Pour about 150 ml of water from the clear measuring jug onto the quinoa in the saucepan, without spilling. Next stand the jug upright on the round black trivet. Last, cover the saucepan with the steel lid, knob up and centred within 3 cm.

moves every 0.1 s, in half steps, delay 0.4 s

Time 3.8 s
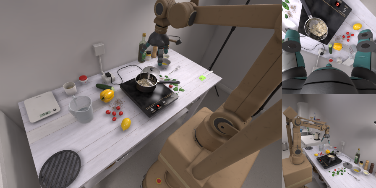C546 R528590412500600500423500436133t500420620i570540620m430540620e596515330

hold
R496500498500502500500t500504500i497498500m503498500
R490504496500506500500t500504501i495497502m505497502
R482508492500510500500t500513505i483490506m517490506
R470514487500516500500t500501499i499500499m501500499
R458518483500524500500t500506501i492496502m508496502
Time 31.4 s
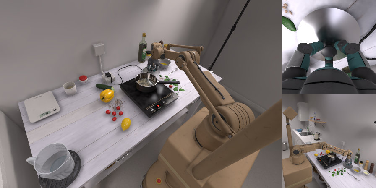C546 R540680509499600502414498551033t500474620i523513620m477513620e573593410

R500436484t500508496i489493493m510494494
R498426476t500509495i487492491m512493492
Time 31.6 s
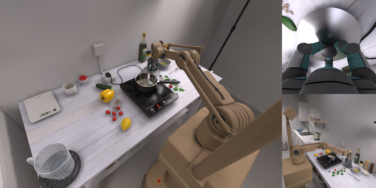C546 R540679509499600502414498551029t500476619i522513619m478513619e573593410

R497422464t500511494i486491490m513492491
R491424452
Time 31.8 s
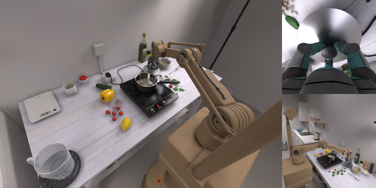C546 R541674508499600502414498551028t500476619i521512619m479512618e573589409

R487430442
R483434434t500510494
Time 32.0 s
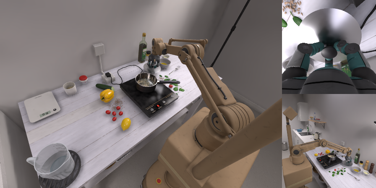C546 R541667506499600502414498551028t500476619i521512619m479512619e573583408

R483444436
R485454444
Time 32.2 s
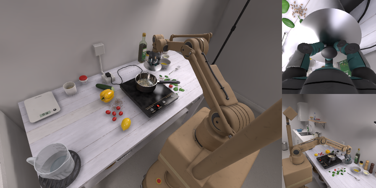C546 R540659502499600502414498551028t500476618i521512619m479512618e573573405

R491466460
R494478474
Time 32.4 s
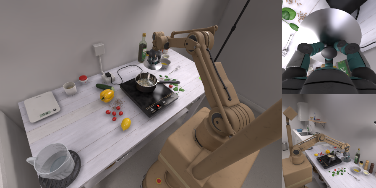C546 R538652495499600503414498552028t500476618i521512619m479512618e573564400

R496488486
R498494494
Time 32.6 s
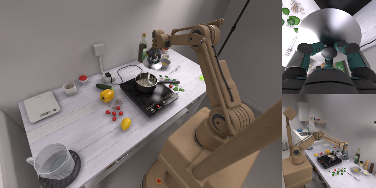C546 R536646488499600503414498552028t500476618i521512619m479512618e573555395

hold
hold
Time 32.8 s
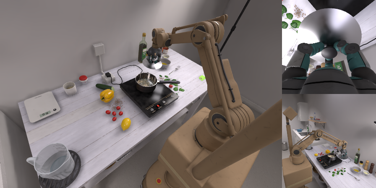C546 R536643484499600503414498552028t500476618i521512619m479512618e574550391

R498498492498500500500
R494498478496500498500
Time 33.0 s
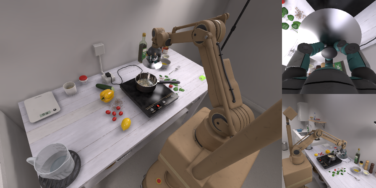C546 R535642483499600503414498551028t500476618i521512619m479512618e574549390

R491498460496500498500
R485498442496500498500
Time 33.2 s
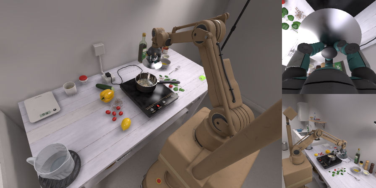C546 R535642483499600502414498551028t500476618i521512619m479512618e574549390

R481496424496500498500
R476496412496500500500
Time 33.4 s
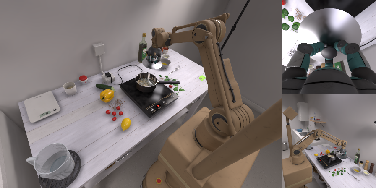C546 R535642482499600501414498551028t500476618i521512619m479512618e574549390

R476496406
R476496404498500500500
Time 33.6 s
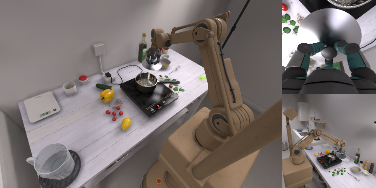C546 R534642477500600500414500552028t500476618i521512619m479512618e573547388

R476496408
R476500416
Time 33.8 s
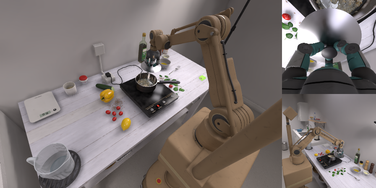C546 R531642468501600499414501552028t500476618i521512619m479512618e573543384

R481506432
R487510450
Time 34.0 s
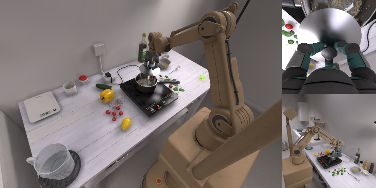C546 R529642458500600498414501552028t500476618i521512619m479512618e572538379

R493514470
R496518486
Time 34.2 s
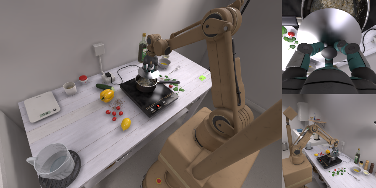C546 R527642450500600498414501552028t500476618i521512619m479512618e572535373

R500518496
R500514500
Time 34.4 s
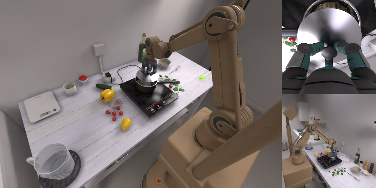C546 R524643441500600498414501552028t500476618i521512619m479512618e572532370

R500510500
R500510500t500508496i489493493m510494494
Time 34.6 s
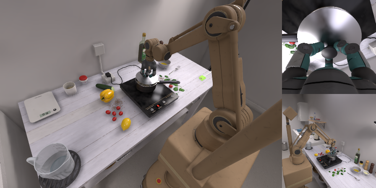C546 R523645438500600498414501552028t500476618i521512619m479512618e571532369

R500506500t500503499i496497498m504498498
R500502500t500499500i500500499m499500500
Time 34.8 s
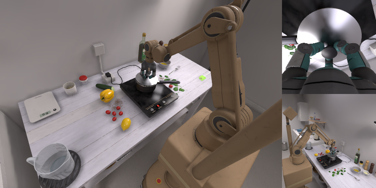C546 R523647438500600498414501552028t500476618i521512619m479512618e570533369

Ri501500500
Rt500499500
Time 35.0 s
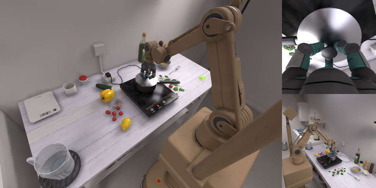C546 R523648438500600498414502552028t500476618i521512619m479512618e570533370

Rt500499500i500500499m499500500
Rt500497500i502501500m497502500
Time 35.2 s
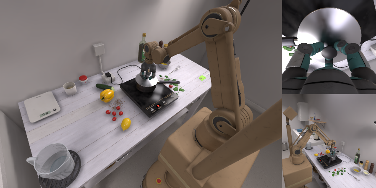C546 R523649438500600498414502552028t500476619i522512619m479512619e569534371

Rt500492500i507504500m493504500
Rt500486500i511506500m488507501
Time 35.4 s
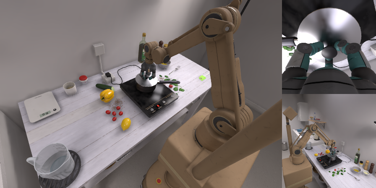C546 R523649438500600498414502552030t500475619i523513619m478513619e569534371

Rt500482500i514508500m485509501
R502496500t500482499i510506500m484509500
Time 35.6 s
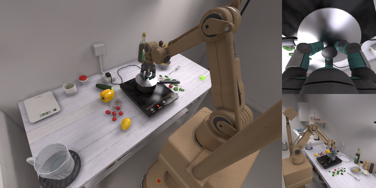C546 R523649438500600498414502552031t500474619i523513619m478513619e569534371

R502492500t500493500i506503500m486508500
R500484498t500500501m493504501
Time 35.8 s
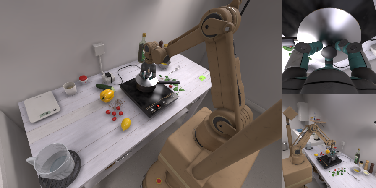C546 R523649438500600498414502552038t500471619i525515619m475515618e569534371

R500472498t500504501m501499501
R504458496i500500501m504497501
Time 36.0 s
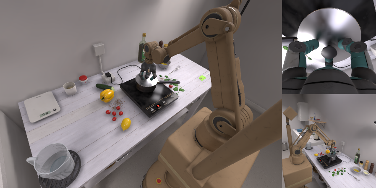C546 R523648438500600498414502552056t500460619i533519619m468518619e569534371

R506442492m505497500
R510428486
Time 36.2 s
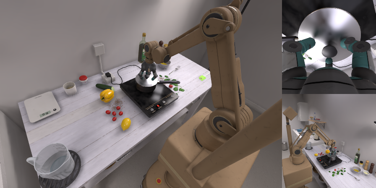C546 R523648438500600498414502552067t500454618i536521619m461522619e570533370

R512418480
R514418478
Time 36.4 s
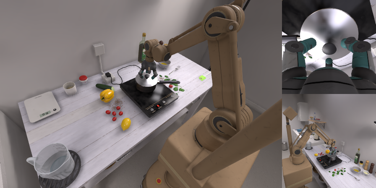C546 R523644438500600498414502552067t500457619i536521619m460523620e571532369

R512424480
R510442486
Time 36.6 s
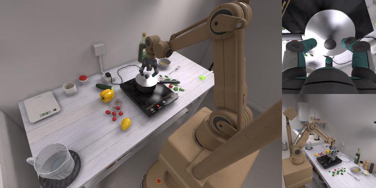C546 R524637437500600497414502552065t500458619i537521620m462522620e573529365

R506462490
R504480494
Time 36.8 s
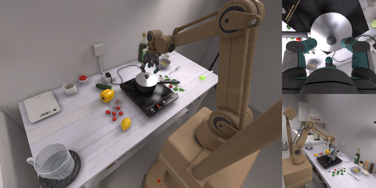C546 R526628435500600498414502552064t500458619i536521620m463521619e576526360

R502492498
hold
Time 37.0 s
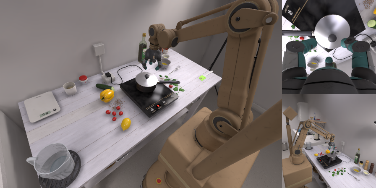C546 R527620433500600498414502552064t500458619i536521620m463521619e580522355

hold
hold
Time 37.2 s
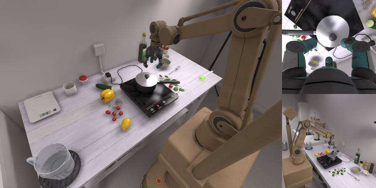C546 R527617432500600498414502552064t500458619i536521620m464521619e582521352

hold
hold
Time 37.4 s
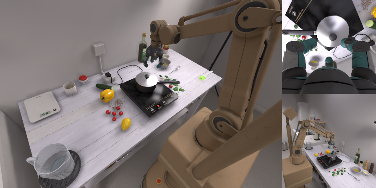C546 R528616432500600498414502552064t500458619i536521620m464521619e582521352

hold
hold
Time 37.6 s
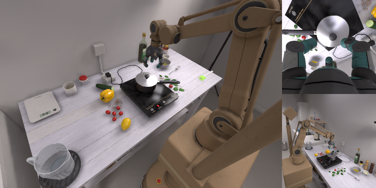C546 R528616432500600498414502552064t500458619i536521620m464521619e582521352

hold
hold
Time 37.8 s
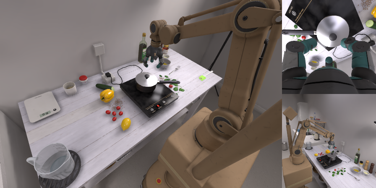C546 R528616432500600498414502552064t500458619i536521620m464521619e582521352

hold
hold
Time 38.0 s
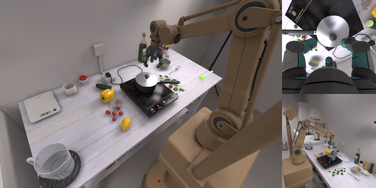C546 R528616432500600498414502552064t500458619i536521620m464521619e582521352

hold
hold
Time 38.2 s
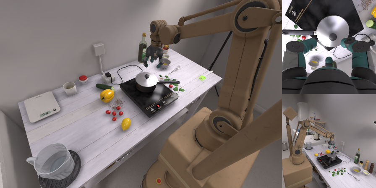C546 R528616432500600498414502552064t500458619i536521620m464521619e582521352

hold
hold
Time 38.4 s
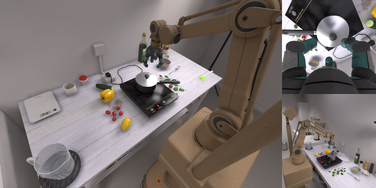C546 R528616432500600498414502552064t500458619i536521620m464521619e582521352

hold
hold
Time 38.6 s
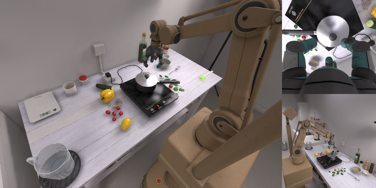C546 R528616432500600498414502552064t500458619i536521620m464521619e582521352

done
